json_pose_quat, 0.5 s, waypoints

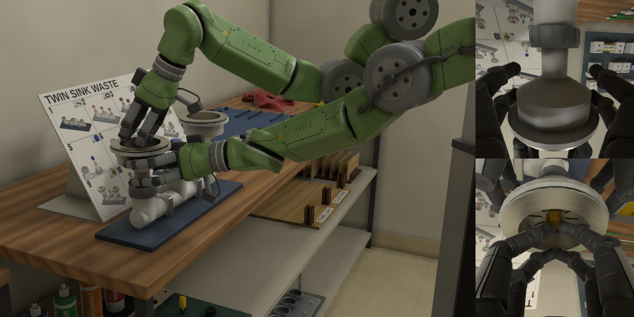R 521 -346 195, 41 -23 -88, 48 88 0, 6, tips 18 -10 146, 18 12 147, -18 5 145, -18 -5 145. L 504 -335 145, 80 -56 -21, 58 82 0, 81, tips 18 49 147, 18 -49 147, -18 -53 146, -18 51 146. Base. Camera 657 705 492, -30 -90 -31, -95 32 0
{"right": {"position": [0.521, -0.346, 0.195], "rotation": [0.233, 0.241, 0.940, -0.062], "gripper": 0.006, "thumb": [0.018, -0.010, 0.146], "index": [0.018, 0.012, 0.147], "middle": [-0.018, 0.005, 0.145], "ring": [-0.018, -0.005, 0.145]}, "left": {"position": [0.504, -0.335, 0.145], "rotation": [0.601, 0.237, 0.740, -0.189], "gripper": 0.081, "thumb": [0.018, 0.049, 0.147], "index": [0.018, -0.049, 0.147], "middle": [-0.018, -0.053, 0.146], "ring": [-0.018, 0.051, 0.146]}, "base": [0.000, 0.000, 0.000]}

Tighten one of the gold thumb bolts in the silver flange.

{"right": {"position": [0.508, -0.353, 0.193], "rotation": [0.162, 0.716, 0.656, -0.178], "gripper": 0.000, "thumb": [0.019, 0.014, 0.132], "index": [0.018, -0.024, 0.124], "middle": [-0.018, -0.026, 0.124], "ring": [-0.018, 0.026, 0.124]}, "left": {"rotation": [0.601, 0.236, 0.740, -0.190], "gripper": 0.082, "middle": [-0.018, -0.026, 0.144], "ring": [-0.018, 0.028, 0.144]}}
